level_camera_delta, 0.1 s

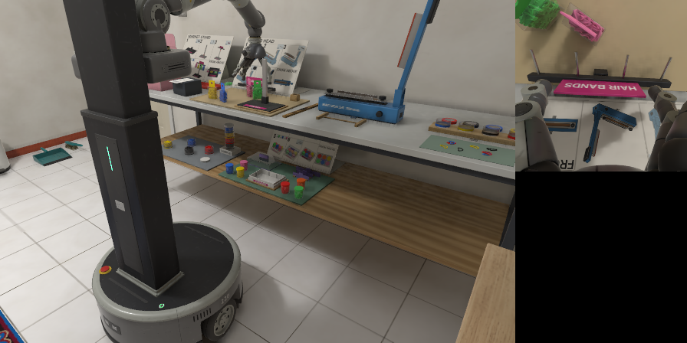R -15 345 1847, 0 100 0, -78 0 62, 148, tips 0 -87 176, 30 125 157, 0 84 178, -30 122 159. Base. Camera 1211, -1 43 90, 100 2 0

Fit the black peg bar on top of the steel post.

R500500500500500500490t500505499i500499500m500494500r500502498 B500500500
